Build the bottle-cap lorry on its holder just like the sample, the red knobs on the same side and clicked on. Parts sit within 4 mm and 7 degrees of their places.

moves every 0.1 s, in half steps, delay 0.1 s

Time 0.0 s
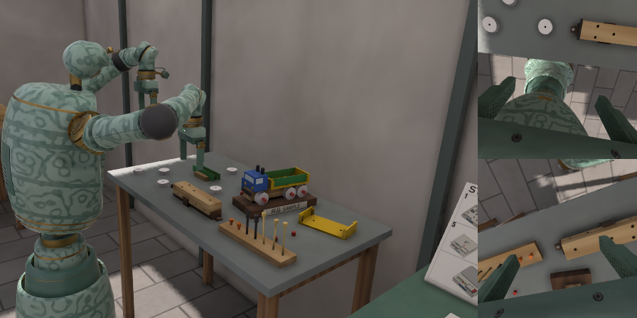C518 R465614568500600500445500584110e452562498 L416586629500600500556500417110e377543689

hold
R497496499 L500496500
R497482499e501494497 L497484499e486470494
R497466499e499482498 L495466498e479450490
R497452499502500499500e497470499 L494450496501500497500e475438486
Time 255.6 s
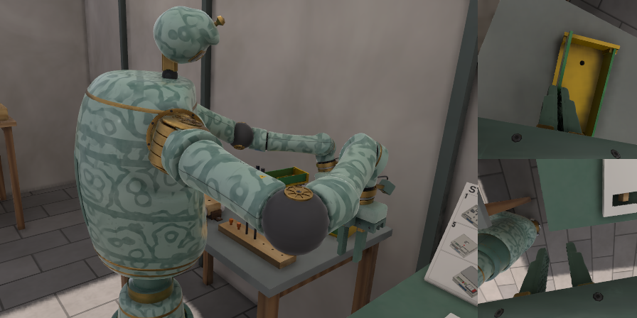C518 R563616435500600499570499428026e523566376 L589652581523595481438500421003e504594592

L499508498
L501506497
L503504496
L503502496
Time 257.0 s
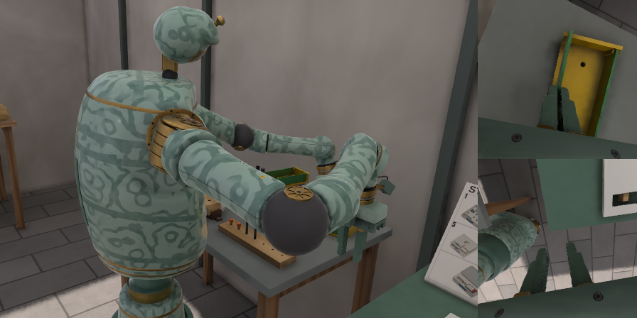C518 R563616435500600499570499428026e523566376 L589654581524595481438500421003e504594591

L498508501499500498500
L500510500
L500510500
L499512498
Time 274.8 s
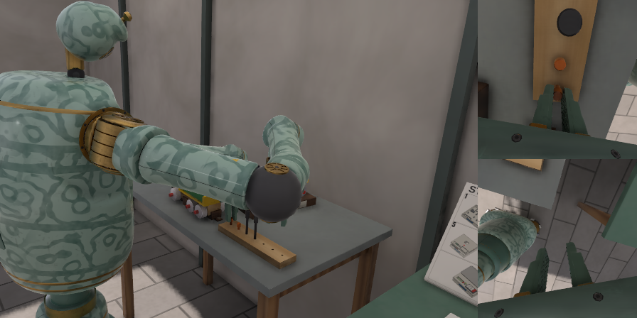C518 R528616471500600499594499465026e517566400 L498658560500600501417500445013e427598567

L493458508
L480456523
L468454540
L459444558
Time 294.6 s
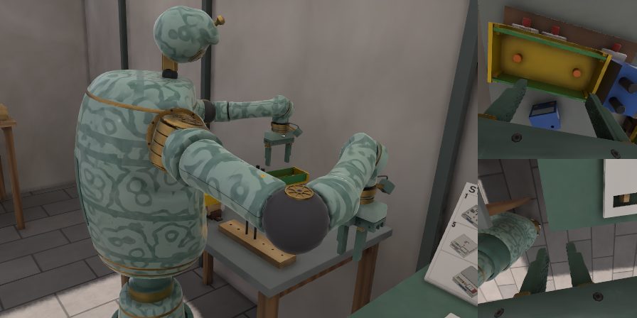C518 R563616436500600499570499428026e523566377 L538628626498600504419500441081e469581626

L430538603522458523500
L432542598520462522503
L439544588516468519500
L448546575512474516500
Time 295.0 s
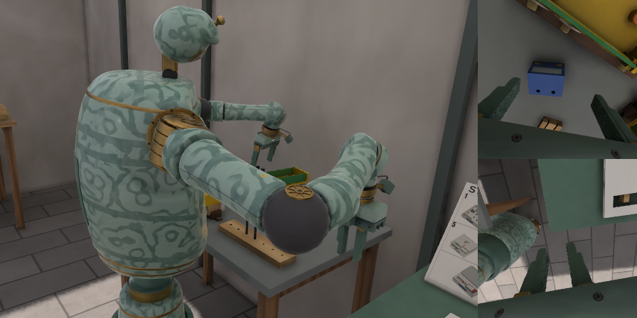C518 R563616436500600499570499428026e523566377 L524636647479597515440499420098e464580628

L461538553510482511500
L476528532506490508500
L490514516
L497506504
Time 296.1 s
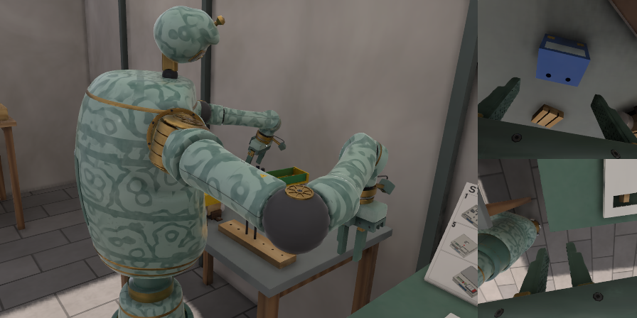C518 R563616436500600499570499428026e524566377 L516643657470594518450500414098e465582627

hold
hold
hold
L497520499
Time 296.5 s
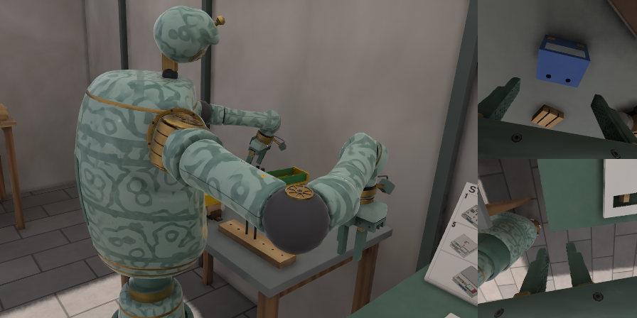C518 R563616436500600499570499428026e524566377 L517643657470594518450500414098e465582627

L499538498
L499544498
L500540500
L500536500
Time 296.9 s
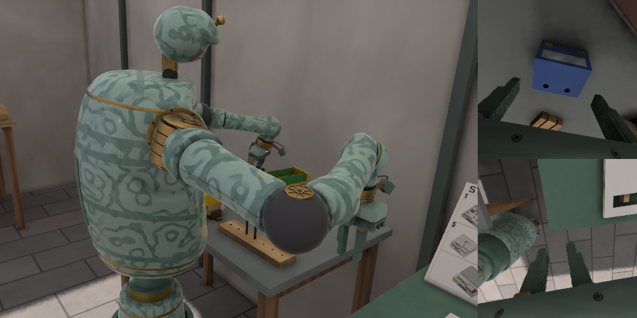C518 R563616436500600499570499428026e524566377 L517650657470594518450500414098e466584626

L500534500
L499532498
L499528498
L500516500
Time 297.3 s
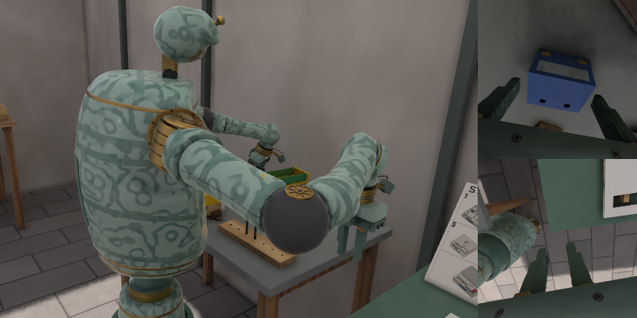C518 R563616436500600499570499428026e524566377 L517657657470594518450500414098e467587624

hold
hold
L500500500500500500460
L500502500500500500460
L499502498500500500460
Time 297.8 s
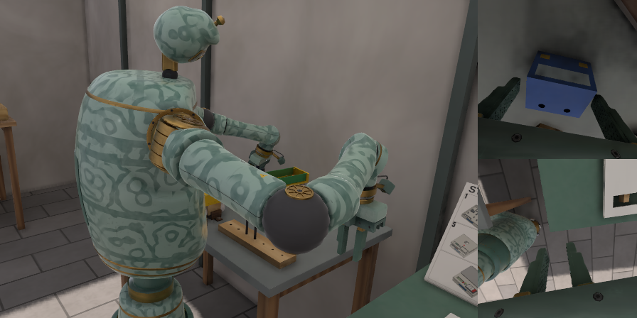C518 R563616436500600499570499428026e524566377 L517658657470594518450500414087e468588624

L497502499500500500490
L498502501500500500490
L498502501500500500490
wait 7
L498502501
hold
hold
L498486501
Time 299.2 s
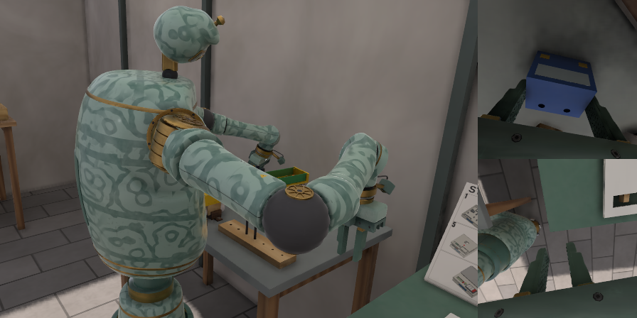C518 R563616436500600499570499428026e524566377 L517658657470594518450500414076e468588624

L497468499500498500500
L491456495500492500500
L480454492500484500500
L463456483500468500500
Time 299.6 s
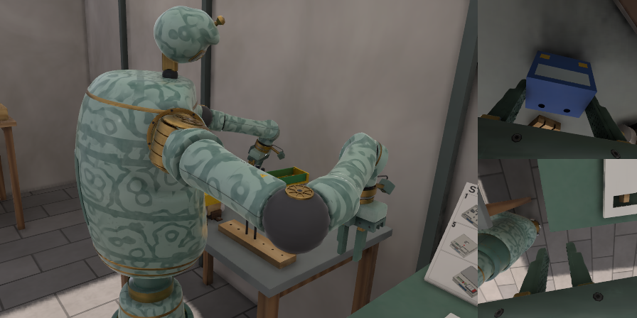C518 R563616436500600499570499428026e524566377 L515651656469594517453500412076e466586625

L448460476498454501500
L439464472498444501500
L439466472498438501500
L441470471498436501500
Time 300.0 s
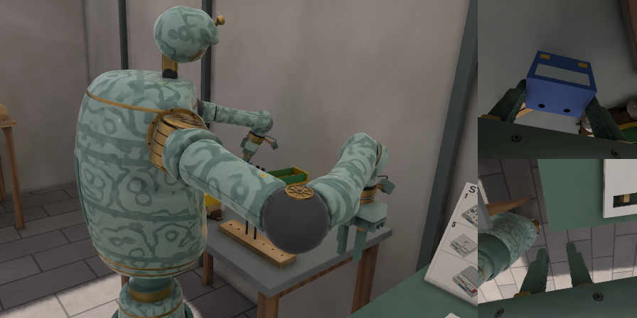C518 R563616436500600499570499428026e524566377 L505643651466594506484501401076e457579629

L446472471498436501500
L446476471498436501500
L447478473498436501500
L448480472498436501500
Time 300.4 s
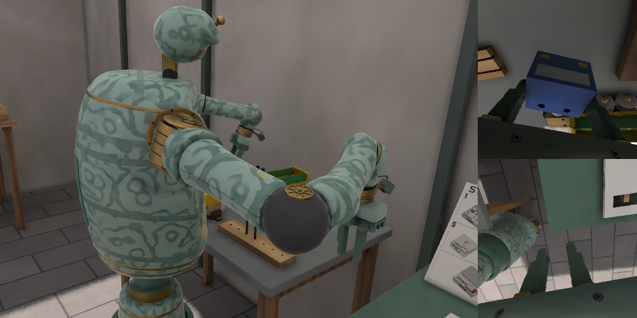C518 R563616436500600499570499428026e524566377 L494637645467594491529501404076e446572632

L451480473498436501500
L451482473497436499500
L452484475497436499500
L452486475498436501500
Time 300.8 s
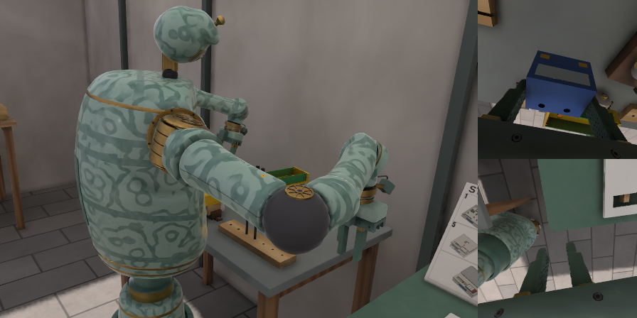C518 R563616436500600499570499428026e524566377 L484633639475594477568501427076e434563632

L455486476498438501500
L455488476498438501500
L454488478500436500500
L454490478500436500500
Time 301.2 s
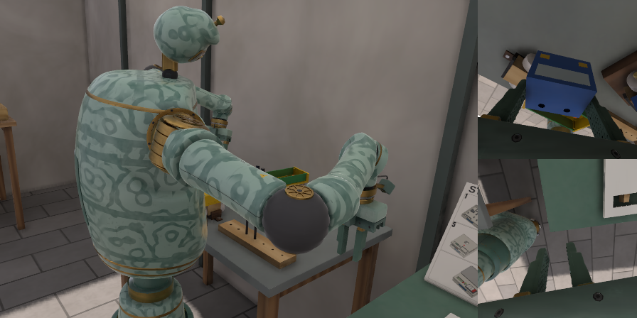C518 R563616436500600499570499428026e524566377 L475630634487594468593501464076e422551629

L453490476499438498500
L451492477499438498500e447450464
L451494477498438501500e447456461
L449496478498438501500
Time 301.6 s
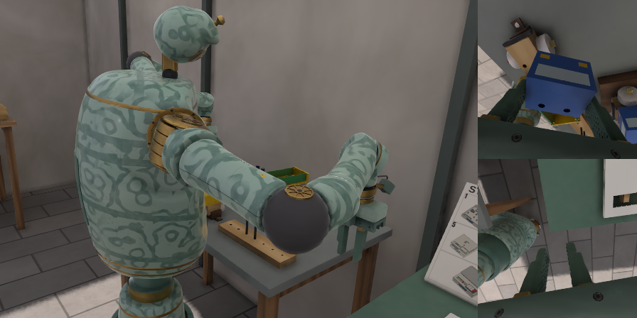C518 R563616436500600499570499428026e523566377 L465628630503594466600500509076e411539623

L447500479500438500500
L448502481500442500500
L453504481500450500500
L462504485500462500500
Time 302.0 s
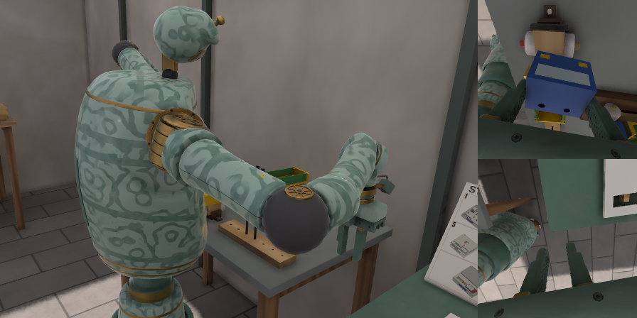C518 R563616436500600499570499428026e524566377 L455628625517594470587500550076e401530613

L472504489500476500500
L486504494500488500500
hold
hold
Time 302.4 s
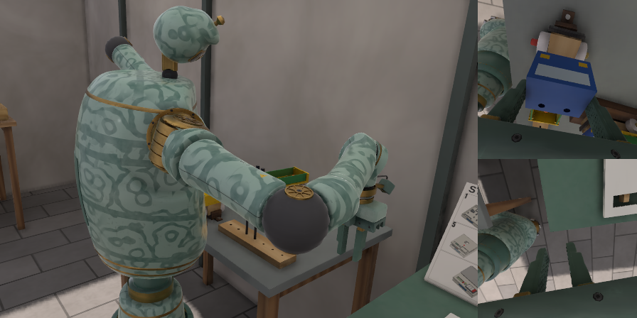C518 R563616436500600499570499428026e524566377 L450629623522594474578500563076e397526608

hold
L499518498
L497538499e504524518
L498550501e507532523
L500550500e511530523
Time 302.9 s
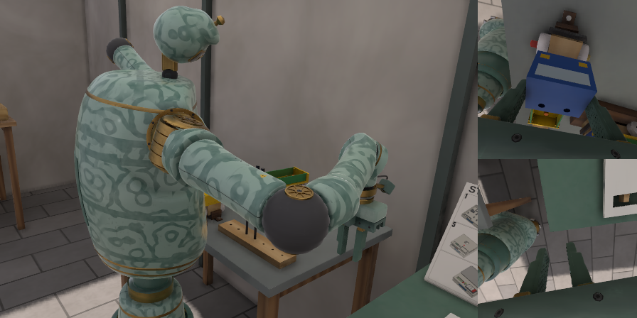C518 R563616436500600499570499428026e523566377 L450633623522594473578500563076e398529610

L501542497
L499530498
L498516501
hold
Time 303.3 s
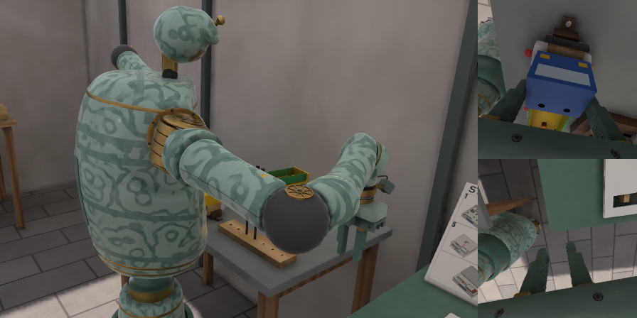C518 R563616436500600499570499428026e523566377 L450642623521594473578500563076e400534614

hold
hold
L499500498498502501500
hold
L500504500
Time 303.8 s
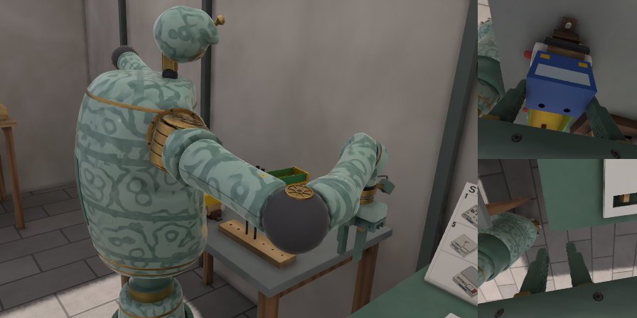C518 R563616436500600499570499428026e524566377 L450642623521594473578500562076e400534614

L501508502
L500510500
L500508500
hold
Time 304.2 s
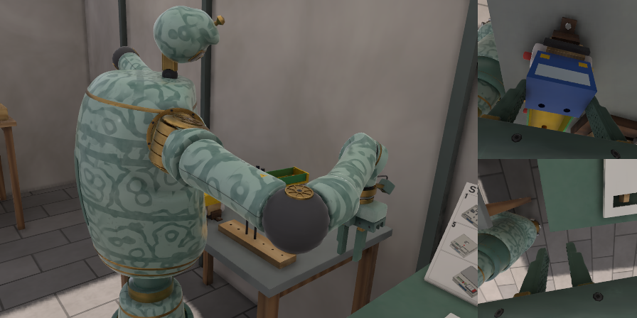C518 R563616436500600499570499428026e524566377 L450643623521594472578501562076e401535615

L500500500
hold
hold
hold
hold
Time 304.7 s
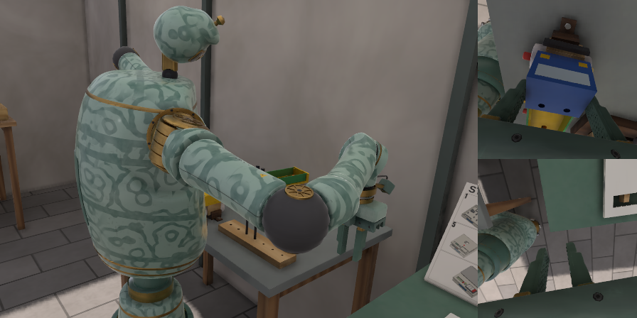C518 R563616436500600499570499428026e524566377 L450643623521594472578501562076e401535615

hold
L500502500500500500514
hold
hold
hold
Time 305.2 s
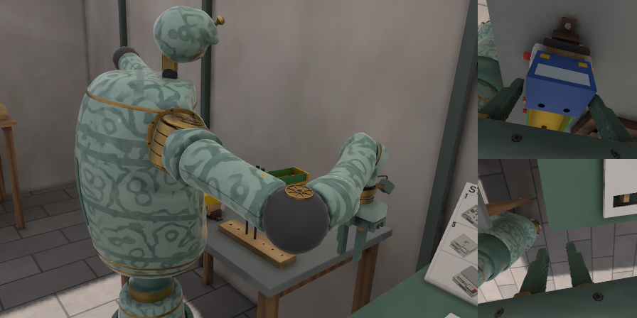C518 R563616436500600499570499428026e523566377 L450643623521594472578501562090e401535615

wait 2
R497510504500492500500 L499480498
R495518504500482500504 L503458496
R495528507500472500500 L522440489500508500500
R494532510500464500500 L545434478500520500500
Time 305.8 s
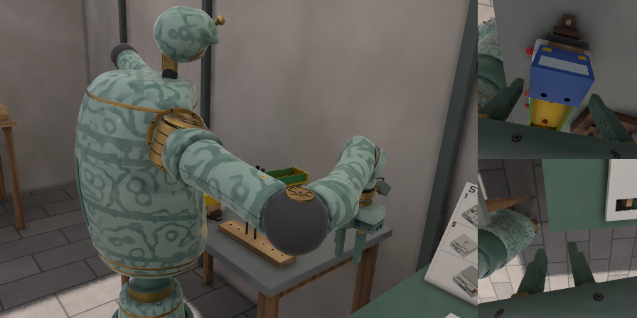C518 R562618437500600499576499435030e524567377 L451638622521594473579501562090e400532613

R493534512500460500500 L574444464500536500500
R492532511500462500500 L596458455500548500500
R493528508500472500500 L605466451500556500500e555532549
R496520506500480500503 L607466450500560500500
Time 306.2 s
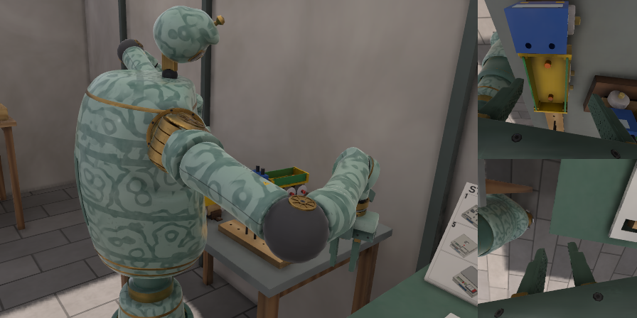C518 R561625439500600499590499457030e524571378 L467626615512594468593501538090e406529615

R497510504 L607466450499560498500
R498504501 L605468451497558499500
L599468456499552498500
L588472461499544498500
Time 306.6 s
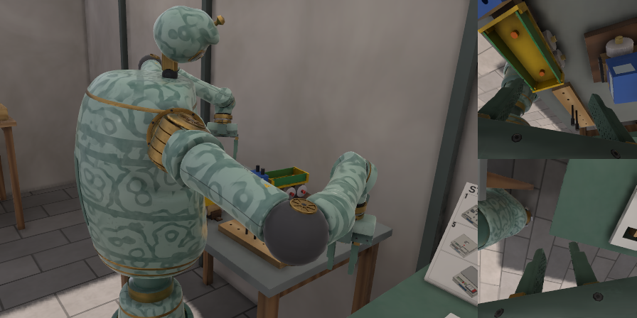C518 R560627440500600499593499463033e524572378 L489619605497594466600502495090e420542627

L568478471499532498500
L546486480500520500500
L523494489
hold
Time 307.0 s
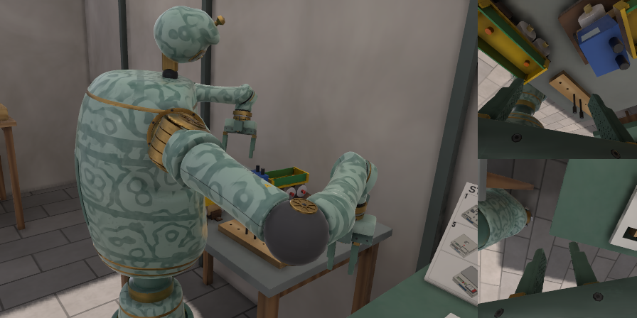C518 R561627440500600499593499463033e524572378 L502615600490594467597501475090e435564632

hold
L498502501
hold
hold
B499501501
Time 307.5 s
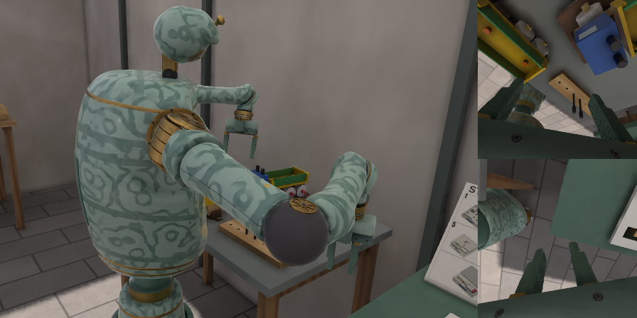C518 R560627439500600499593500463033e524572378 L502615600490594467597501475090e437566632

L500500500500502500500 B498505505
B495512510
B493518516
L495504504 B490523521
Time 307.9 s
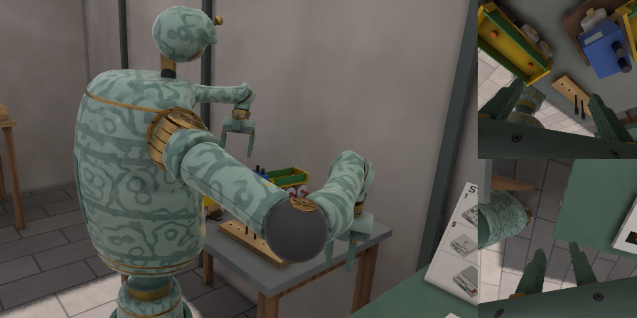C518 R560627444500600499593500465033e524572381 L498615604490594467597502476090e434566634

B487528526
B485534530
R498500501 B483538534
B482541537
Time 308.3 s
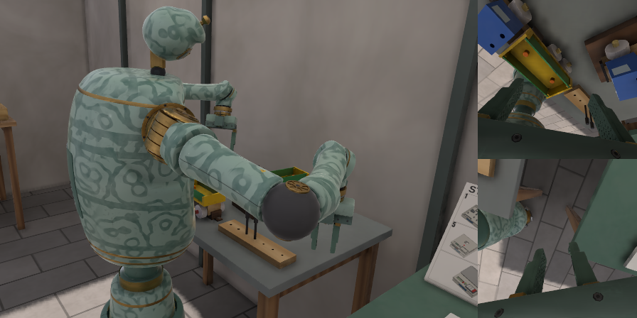C518 R554627464500600499596500472033e524572397 L480615618493594467599501484090e416566643

B480543539
B479546541
B479547542
B479546542
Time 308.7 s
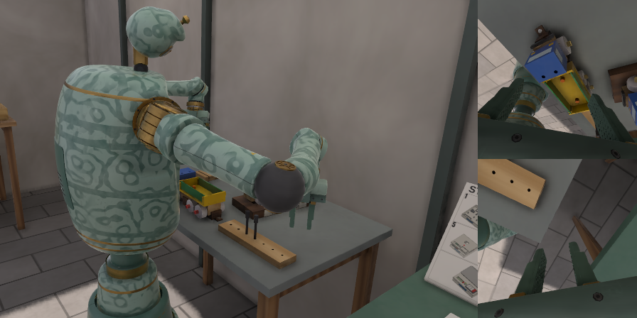C518 R544627492500600499599500483033e522572421 L453615637497594466600501495090e386566653

B479546542
B480544540
B481542538
B482539535
